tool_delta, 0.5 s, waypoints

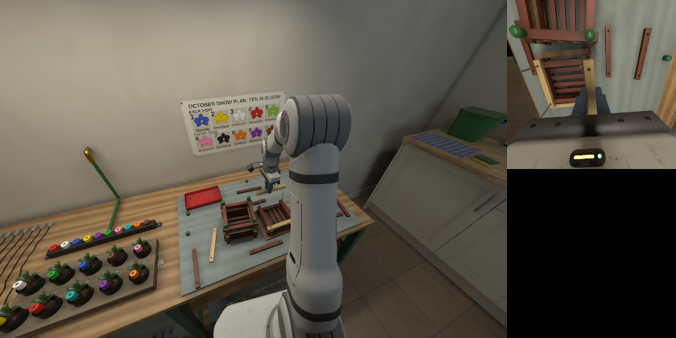R 70 564 567, 0 100 0, -36 0 93, 15. Camera 726, 0 62 79, 100 0 0

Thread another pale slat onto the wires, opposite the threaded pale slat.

R501497507500500499485
